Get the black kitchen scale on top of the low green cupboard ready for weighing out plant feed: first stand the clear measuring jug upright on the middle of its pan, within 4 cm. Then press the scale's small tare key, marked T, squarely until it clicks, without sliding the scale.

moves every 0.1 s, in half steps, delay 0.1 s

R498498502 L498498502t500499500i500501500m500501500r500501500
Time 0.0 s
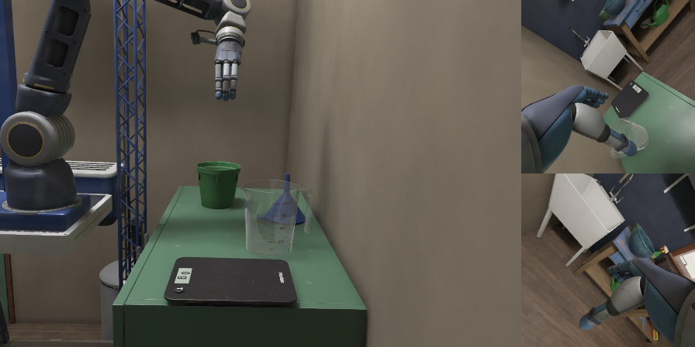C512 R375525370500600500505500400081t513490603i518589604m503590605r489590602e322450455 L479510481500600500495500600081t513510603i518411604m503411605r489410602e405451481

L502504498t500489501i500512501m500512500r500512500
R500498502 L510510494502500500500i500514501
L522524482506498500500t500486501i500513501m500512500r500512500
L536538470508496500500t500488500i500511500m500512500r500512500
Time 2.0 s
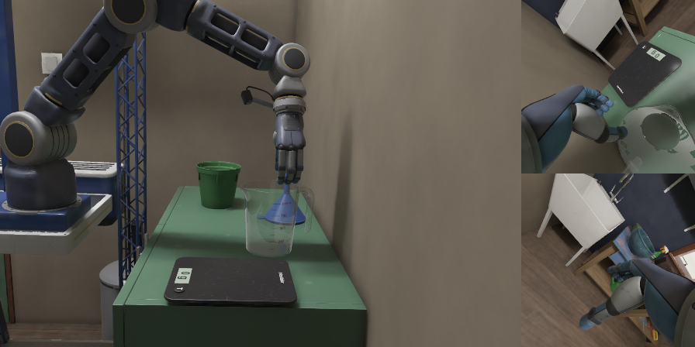C512 R375525370500600500505500400081t513490603i518589604m503590605r489590602e322450455 L512546454496597526487474596042t513487604i518433606m503433605r490433602e436469466

L500514504
L500532502t500495500i500506500m500505500r500505500
L500548502t500496500i500506500m500505500r500505500
L500556502t500496500i500506500m500505500r500505500
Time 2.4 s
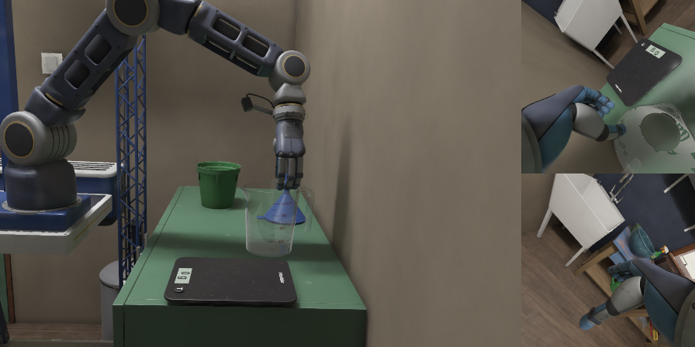C512 R375525370500600500505500400081t513490603i518589604m503590605r489590602e322450455 L512550454496597526487474596033t513483605i518438606m503438605r490438602e438470466

L500554502t500496500i500506500m500505500r500505500
L498546502t500496500i500506500m500505500r500505500
L500532502t500496500i500506500m500505500r500505500
L500518502t500495500i500506500m500505500r500505500
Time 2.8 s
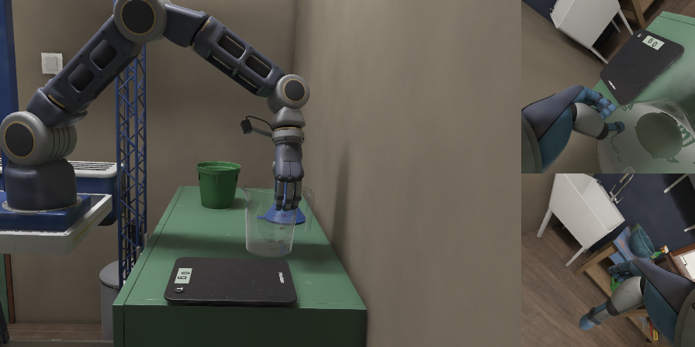C512 R375525370500600500505500400081t513490603i518589604m503590605r489590602e322450455 L512561454496597526487474596022t513479605i518445606m504444605r490444602e441473465

L498506504t500495500i500506500m500505500r500505500
Lt500495500i500506500m500505500r500505500
Lt500495500i500507500m500506500r500505500
Lt499495500i500506500m500506500r500506500
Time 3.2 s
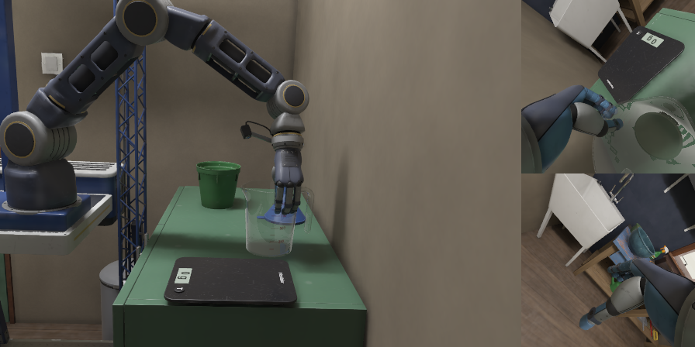C512 R375525370500600500505500400081t513490603i518589604m503590605r489590602e322450455 L512564454496597526487474596008t513473605i518453606m504451606r490450602e442474465

Lt499495500m500506500r500506500
Lt500495500m500505500r500505500
Lt501491497i499507498m500502499r500507500
Lt503478490i498514494m500505497
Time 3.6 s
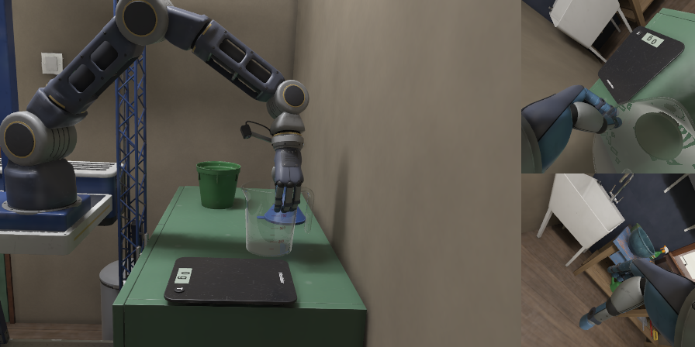C512 R375525370500600500505500400081t513490603i518589604m503590605r489590602e322450455 L512564454496597526487474596001t513470605i518457606m504457606r490456603e442474465

Lt505467481i498521489m501508494
Lt505466479i497523487m501509494
Lt504465479i494523487m501511494r502506497
hold
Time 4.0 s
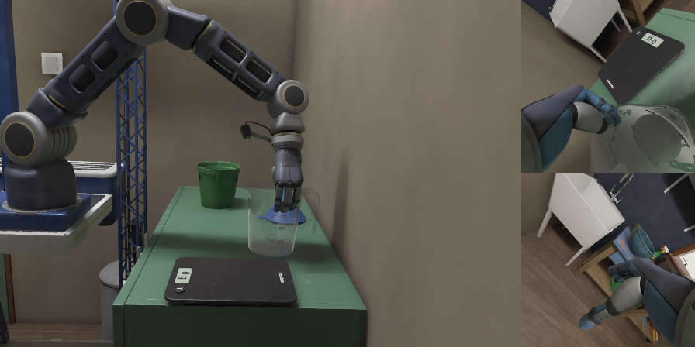C512 R375525370500600500505500400081t513490603i518589604m503590605r489590602e322450455 L512564454496597526487474596000t513467604i518458605m506457605r489461603e442474466

hold
Lt505466479i496524486m502509495r500503498
L498494502
hold
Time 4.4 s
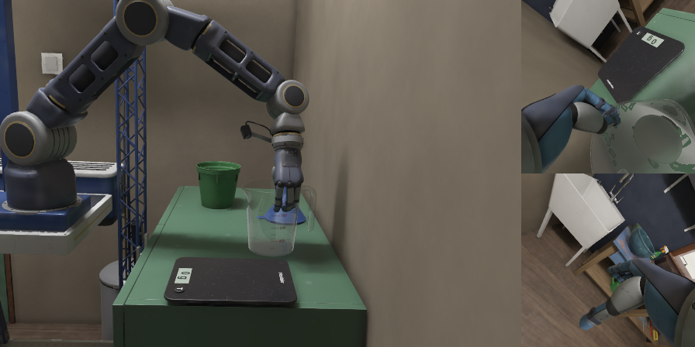C512 R375525370500600500505500400081t513490603i518589604m503590605r489590602e322450455 L512564454496597525487474596000t513467604i518458605m502459604r491463602e442474466

hold
hold
L500488502
L500476502
